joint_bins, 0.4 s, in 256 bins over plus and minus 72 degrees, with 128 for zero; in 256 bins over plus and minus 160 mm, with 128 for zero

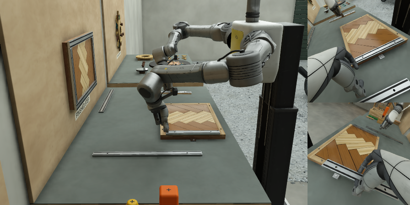R joints 70 66 -81 130 101 -50 -15, 443 -138 89, -25 -12 -96, 1 99 -12, 11, tips 17 32 123, 19 70 124, 7 49 67, -11 47 60. L joints 49 80 -57 110 115 -73 -51, 490 375 78, -25 17 -95, 1 99 17, 20, tips 16 -25 122, 18 -76 124, 7 -47 80, -11 -44 71. Torso joints 744. Base. Camera 532 1484 579, 1 -95 -32, -100 -1 -2

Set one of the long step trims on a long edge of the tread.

128 127 128 126 129 127 127 0 128 128 128 128 128 128 128 128 128 128 128 128 128 127 128 125 128 127 127 51 128 128 128 128 128 128 128 128 128 128 128 128 128 128 128 128
